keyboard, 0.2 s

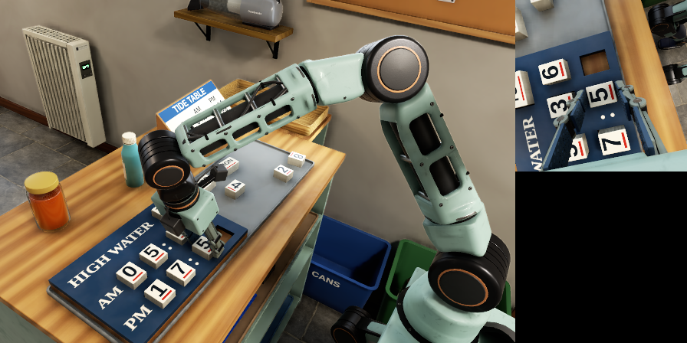R -59 578 535, 18 93 30, 86 0 -51, 51. Base. Camera 638, 5 58 81, 100 -9 0

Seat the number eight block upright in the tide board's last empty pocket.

> r7 z9
